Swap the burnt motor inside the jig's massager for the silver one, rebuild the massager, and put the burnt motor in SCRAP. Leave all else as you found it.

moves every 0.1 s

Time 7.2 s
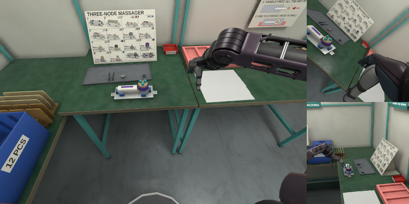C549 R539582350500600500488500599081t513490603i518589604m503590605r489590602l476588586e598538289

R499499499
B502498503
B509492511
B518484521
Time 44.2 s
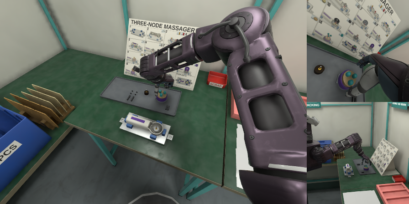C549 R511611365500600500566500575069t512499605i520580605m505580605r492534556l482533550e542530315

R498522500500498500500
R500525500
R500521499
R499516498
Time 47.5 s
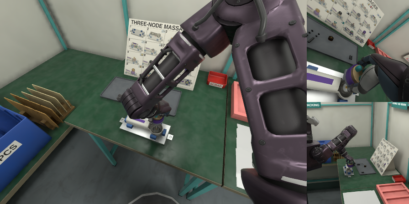C549 R503606322500600501565500576047t512508605i520568605m506568605r491535547l482535543e535514308

R497511482
R499511492
R499506497
hold
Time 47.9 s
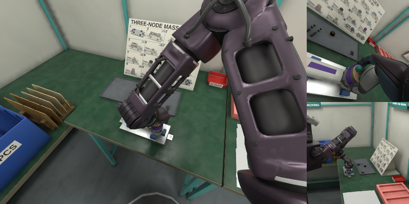C549 R503609319500600500566500576047t512508605i520568605m506568605r491535547l482535543e532516309

hold
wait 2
R500502500500502500500t505543486r500501500
R501505500
R500508500500502500500
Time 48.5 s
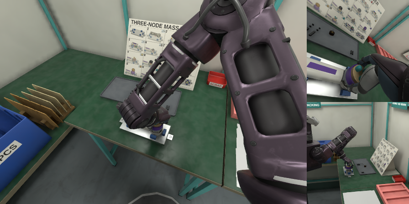C549 R503610319500600500567500574047t513508605i520568605m506568605r491536547l482535543e532518309

R500509500
R499508499
R499507499
hold
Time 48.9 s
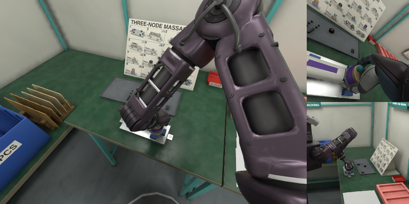C549 R503614319499600500568500573047t513508605i520567605m506568605r491536547l482535543e531520311

R498503500500499500500
hold
hold
R499500500
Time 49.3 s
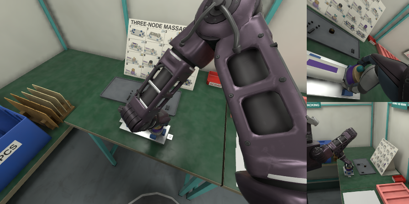C549 R503614319499600501567500574047t513508605i520568605m506568605r491536547l482535543e531520311

R499498500
R499496500
R500495499
hold
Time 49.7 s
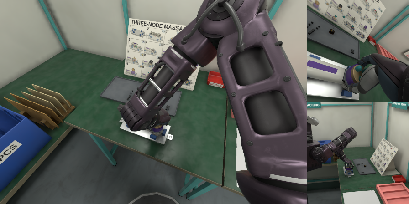C549 R504612319499600501567500574047t513508605i520567605m506568605r491536547l482535543e532519310

R500498499
R499499499
R499499499
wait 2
R499500499499499498500
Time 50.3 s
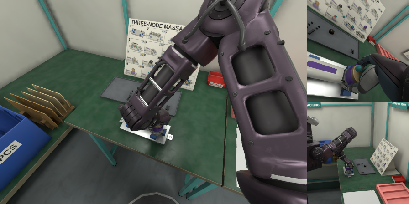C549 R504612319500600500567500574047t513508605i520567605m506568605r491536547l482535543e532519310

R498501500497498497500
R497502500
R498503499499500499500
R500504499
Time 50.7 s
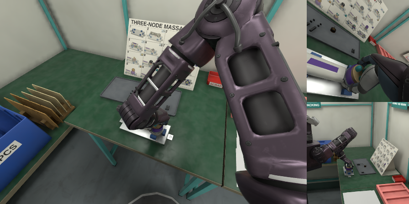C549 R503613319502600497566500575047t513508605i520567605m506568605r491536547l482535543e531520310

R500505499
hold
hold
hold
R499502499
